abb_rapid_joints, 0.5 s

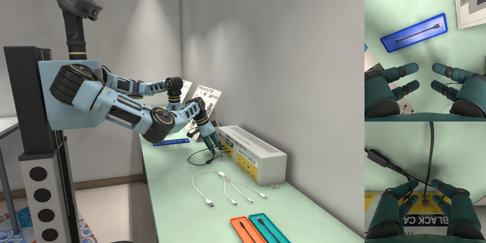R joints 56 1 -64 66 -150 82 145, 590 21 37, 40 0 -91, 0 100 0, 23, tips 19 -20 131, 19 19 131, -19 23 131, -19 -23 131. L joints 59 46 -63 112 -108 101 40, 436 173 103, 0 0 -100, 95 -32 0, 20, tips 19 18 109, 19 -18 109, -19 -18 109, -19 18 109. Torso joints 662. Base. Camera 235 -965 430, 20 95 -25, 98 -21 -3
T_ROB_R: MoveAbsJ [56.4,1.2,-64.2,66.0,-150.5,81.8,145.1], vmax, fine, tool0;
T_ROB_R: g_MoveTo 23.2;
T_ROB_R: Set_thumb [18.6,-19.9,130.9];
T_ROB_R: Set_index [18.6,19.5,131.3];
T_ROB_R: Set_middle [-18.6,22.8,131.1];
T_ROB_R: Set_ring [-18.6,-22.7,131.4];
T_ROB_L: MoveAbsJ [59.5,46.1,-63.1,111.8,-108.0,100.8,40.2], vmax, fine, tool0;
T_ROB_L: g_MoveTo 20.4;
T_ROB_L: Set_thumb [18.6,18.3,108.8];
T_ROB_L: Set_index [18.6,-18.3,108.9];
T_ROB_L: Set_middle [-18.6,-18.1,109.2];
T_ROB_L: Set_ring [-18.6,18.2,109.2];
Set_torso [661.9];
Set_base [0.0,0.0,0.0];

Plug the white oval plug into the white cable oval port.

T_ROB_R: MoveAbsJ [57.0,4.7,-62.6,79.8,-149.0,92.3,148.7], vmax, fine, tool0;
T_ROB_R: g_MoveTo 24.2;
T_ROB_R: Set_thumb [18.6,-20.1,130.9];
T_ROB_R: Set_index [18.6,19.9,131.3];
T_ROB_R: Set_middle [-18.6,20.8,130.8];
T_ROB_R: Set_ring [-18.6,-20.8,131.3];
T_ROB_L: Set_thumb [18.6,18.3,108.9];
T_ROB_L: Set_index [18.6,-18.0,108.8];
T_ROB_L: Set_middle [-18.6,-18.4,109.6];
T_ROB_L: Set_ring [-18.6,18.3,109.3];
Set_base [0.0,-0.1,0.0];
